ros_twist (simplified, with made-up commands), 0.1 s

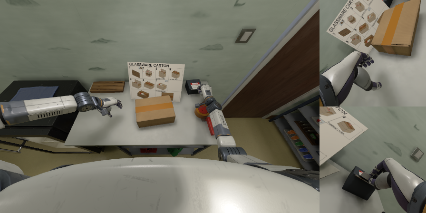R 698 -313 103, 74 9 -67, 66 8 74, 0, tips 15 41 123, 21 53 125, 4 53 125, -12 51 121, -28 51 110. L 472 290 141, -6 4 -100, -84 54 7, 68, tips 15 -5 124, 21 -88 125, 4 -88 125, -12 -88 122, -27 -89 109. Base. Head 0 57. Camera 120 0 746, 54 0 -84, 0 -100 0

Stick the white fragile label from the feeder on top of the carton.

right_twist: {linear: {x: -0.073, y: -0.010, z: 0.114}, angular: {x: 0.00, y: 0.00, z: 0.00}}
right_gripper: {position: 0.000}
right_thumb: {thumb_x: 0.000, thumb_y: 0.000, thumb_z: 0.000}
right_index: {index_x: 0.000, index_y: 0.000, index_z: 0.000}
right_middle: {middle_x: 0.000, middle_y: 0.000, middle_z: 0.000}
right_ring: {ring_x: -0.011, ring_y: 0.006, ring_z: 0.003}
right_little: {little_x: 0.000, little_y: 0.000, little_z: 0.000}
left_twist: {linear: {x: 0.000, y: 0.000, z: 0.000}, angular: {x: 0.00, y: 0.00, z: 0.00}}
left_gripper: {position: 0.069}
left_thumb: {thumb_x: 0.000, thumb_y: 0.000, thumb_z: 0.000}
left_index: {index_x: 0.000, index_y: 0.000, index_z: 0.000}
left_middle: {middle_x: 0.000, middle_y: 0.000, middle_z: 0.000}
left_ring: {ring_x: 0.000, ring_y: 0.000, ring_z: 0.000}
left_little: {little_x: 0.000, little_y: 0.000, little_z: 0.000}
cmd_vel: {linear: {x: 0.000, y: 0.000}, angular: {z: 0.00}}
head: {pan: 0.00, tilt: 0.00}
